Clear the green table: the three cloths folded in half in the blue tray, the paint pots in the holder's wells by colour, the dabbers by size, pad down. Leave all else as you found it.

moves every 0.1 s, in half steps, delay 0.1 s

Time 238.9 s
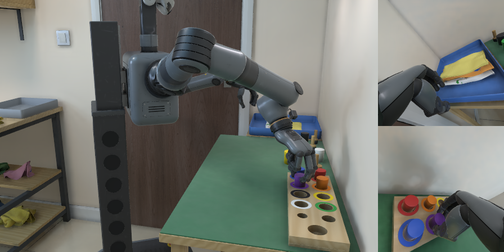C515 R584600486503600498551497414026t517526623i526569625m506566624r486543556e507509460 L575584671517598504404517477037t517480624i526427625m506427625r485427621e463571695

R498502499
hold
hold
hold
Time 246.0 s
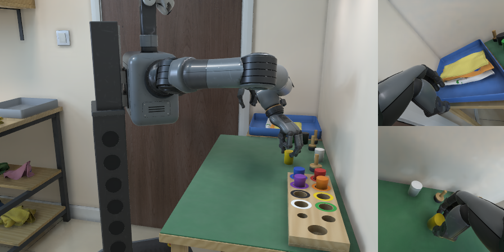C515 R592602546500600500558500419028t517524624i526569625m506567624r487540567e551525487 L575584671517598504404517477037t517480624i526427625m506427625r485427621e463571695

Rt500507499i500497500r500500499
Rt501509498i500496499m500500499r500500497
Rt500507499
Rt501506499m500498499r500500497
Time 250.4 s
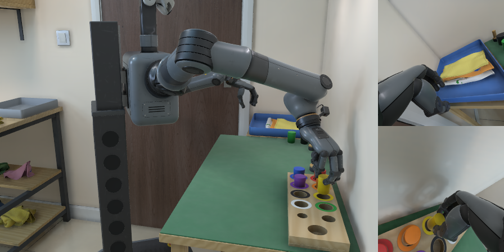C515 R594593468500600500536500407026t517525623i525569624m506566624r486543556e509510460 L575584671517598504404517477037t517480624i526427625m506427625r485427621e463571695

hold
hold
hold
R501500498
R501502498
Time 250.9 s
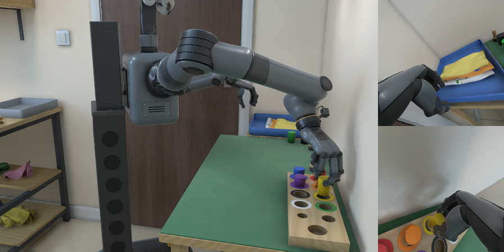C515 R594594468500600500536500407026t517525623i525569624m506566624r486543556e509510460 L575584671517598504404517477037t517480624i526427625m506427625r485427621e463571695

R501504498
R500504500
R500504500
R498504499
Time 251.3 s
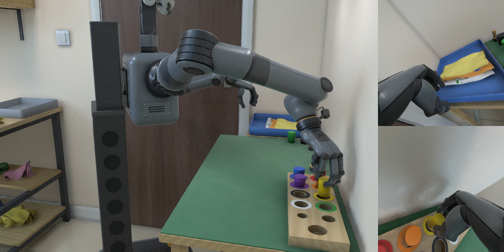C515 R595595468500600500536500407026t517525623i525569624m506566624r486543556e510510461 L575584671517598504404517477037t517480624i526427625m506427625r485427621e463571695

R498504499
R500504500
R499504502
R499506502
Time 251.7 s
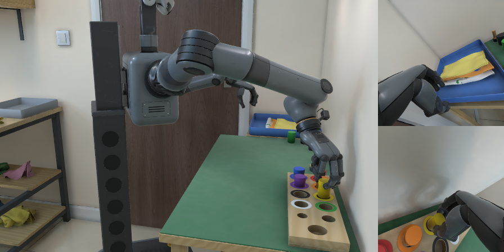C515 R595596468500600500536500407026t517525623i525569624m506566624r486543556e510510461 L575584671517598504404517477037t517480624i526427625m506427625r485427621e463571695

R500508500
R500510500
R500510500
R500510500t500510498
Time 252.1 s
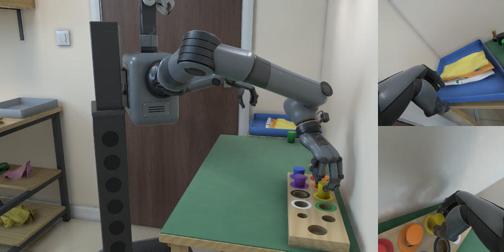C515 R595598468500600500536500407026t517525623i525569624m506566624r486543556e511511461 L575584671517598504404517477037t517480624i526427625m506427625r485427621e463571695

R500508500
R500506500
hold
R500502500
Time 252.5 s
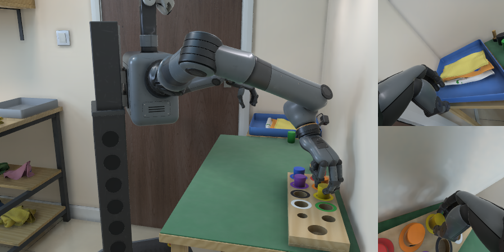C515 R595600468500600500536500407026t516525623i525569624m506566624r486543556e511511461 L575584671517598504404517477037t517480624i526427625m506427625r485427621e463571695

hold
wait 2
Rt501505499i500497499m500498499
Rt501500500i500499500m500499500
Rt500499500i500501500m500501500
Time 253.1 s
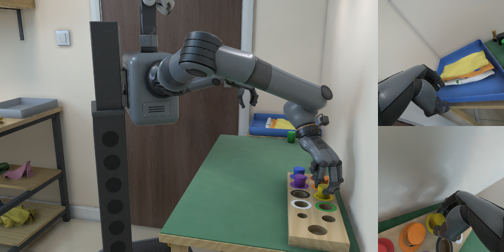C515 R595600468500600500536500407026t516525623i525569624m506566624r486543556e512511461 L575584671517598504404517477037t517480624i526427625m506427625r485427621e463571695

Rt500499500i500502500m500502500
Rt500498500i500503500m500503500
Rt500497500i500503500m500503500
Rt500492500i501508500m500509500r500499504
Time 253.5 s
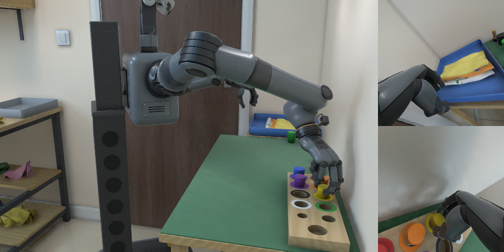C515 R595600468500600500536500407030t516523624i526571624m506568624r486543556e512511461 L575584671517598504404517477037t517480624i526427625m506427625r485427621e463571695

Ri501506500r500499505
Rt500496500m500506500r500500506
Rr500499505
Rm500501500r500499505
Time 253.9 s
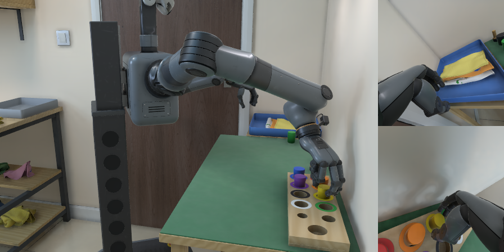C515 R595600468500600500536500407045t516516624i526578625m506577624r487542561e512511461 L575584671517598504404517477037t517480624i526427625m506427625r485427621e463571695

Rt501500500
hold
hold
R500494500
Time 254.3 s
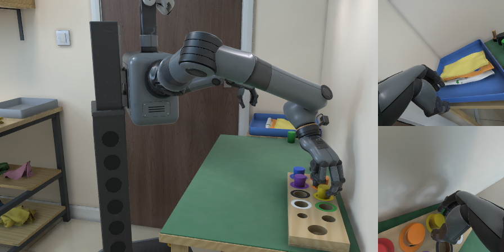C515 R595600468500600500536500407045t517516624i526578625m506578624r487541566e512511461 L575584671517598504404517477037t517480624i526427625m506427625r485427621e463571695

R500486500
R500472500r500499501
R498462504
R502458516
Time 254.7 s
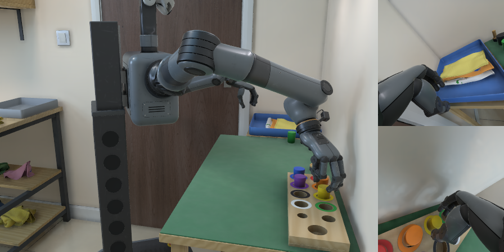C515 R595597468500600500536500407045t517516624i526578625m506578624r487540566e510511461 L575584671517598504404517477037t517480624i526427625m506427625r485427621e463571695

R507460534
R513474559500498500500
R518492582
R521502595500498500500
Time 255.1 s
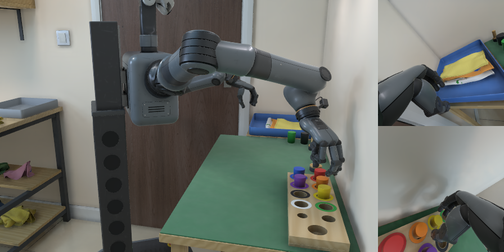C515 R597589478500600500536500407045t517516624i526578625m506578624r487540567e511510461 L575584671517598504404517477037t517480624i526427625m506427625r485427621e463571695

R521504599500496500500e565516522
R521502599e569510531
R521500599500498500500
R520502599500498500500
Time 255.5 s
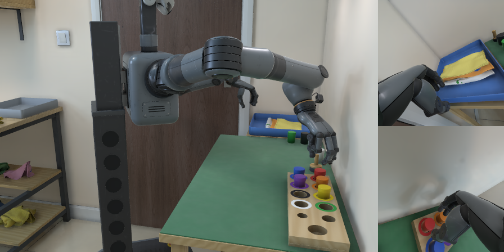C515 R601589499500600500538500408045t517516624i526578625m506578624r487540567e525514466 L575584671517598504404517477037t517480624i526427625m506427625r485427621e463571695

R521504599500496500500
R521502599
R521502601500498500500
R521502601500496500500
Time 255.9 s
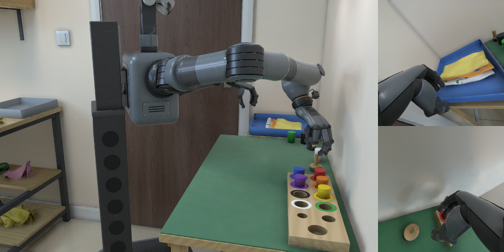C515 R606589521500600499540500408045t517516624i526578625m506578624r487540567e540518475 L575584671517598504404517477037t517480624i526427625m506427625r485427621e463571695

R520502599
R520502599503496499500
R521502599
R521502599500498500500
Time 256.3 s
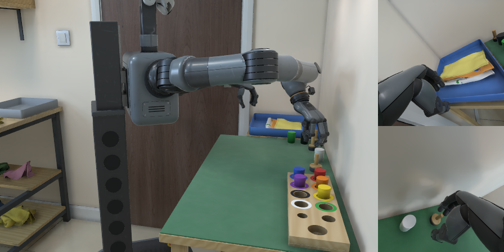C515 R610590540500600500542500409045t517516624i526578625m506578624r487540567e553522490 L575584671517598504404517477037t517480624i526427625m506427625r485427621e463571695

R521500599500496500500
R520500599
R520502599501496498500
R520502599
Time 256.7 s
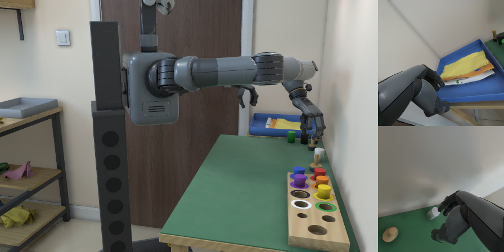C515 R615590564500600500544500410045t517516624i526578625m506578624r487540567e561525508 L575584671517598504404517477037t517480624i526427625m506427625r485427621e463571695

R519502594500496500500
R517502589
R516500582
R515500570501498498500
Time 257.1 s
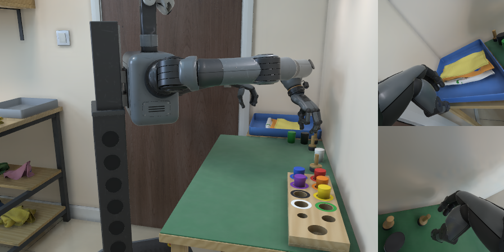C515 R619591582499600499546500411045t517516624i526578625m506578624r487540567e564527529 L575584672517598504404517477037t517480624i526427625m506427625r485427621e463571695

R513500563
R511502553501498498500
R510502546
R509500539503498499500
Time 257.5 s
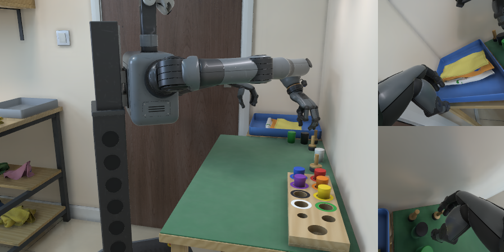C515 R622591597500600499547499412045t517516624i526578625m506578624r487540567e562529545 L575584672517598504404517477037t517480624i526427625m506427625r485427621e463571695

R507500529
R504500520500498500500
R501500512
R500500504
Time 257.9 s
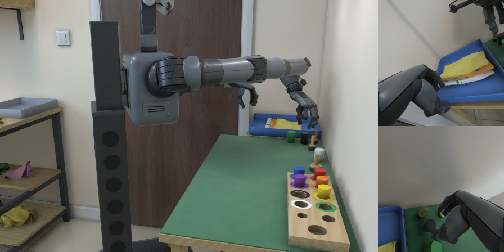C515 R624591603500600500548500412045t517516624i526578625m506578624r487540567e559530554 L575584672517598504404517477037t517480624i526427625m506427625r485427621e463571695

hold
hold
R500504500
R500510500
R501518498
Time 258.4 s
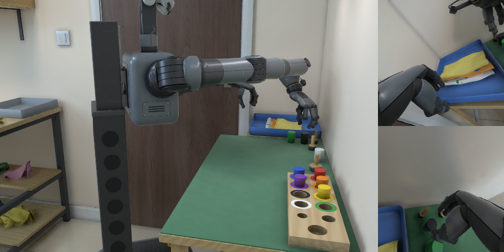C515 R624592604500600500548500412045t517516624i526578625m506578624r487540567e559530555 L575584671517598504404517477037t517480624i526427625m506427625r485427621e463571695

R502524496
R501526498
R501526498
R500524500
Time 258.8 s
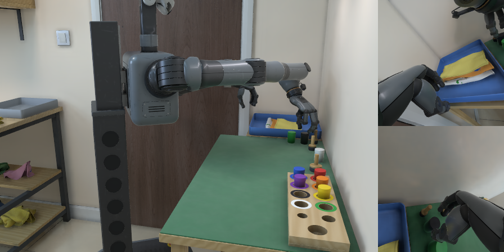C515 R624596603500600500548500412045t517516624i526578625m506578624r487540567e558532556 L575584671517598504404517477037t517480624i526427625m506427625r485427621e463571695

R498520499
R498516499
R500512500
R500508500
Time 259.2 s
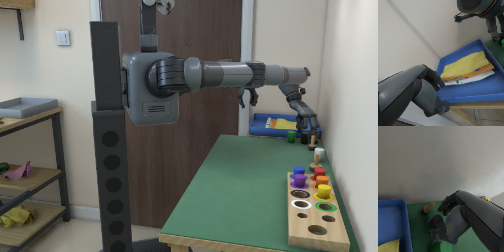C515 R624601603500600500548500412045t517516624i526578625m506578624r487540567e558535556 L575584672517598504404517477037t517480624i526427625m506427625r485427621e463571695

R500506500
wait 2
Rt500503500i500497500m500497500
Ri500499500m500499500
Rt500507500i500497500m500497500r500501498
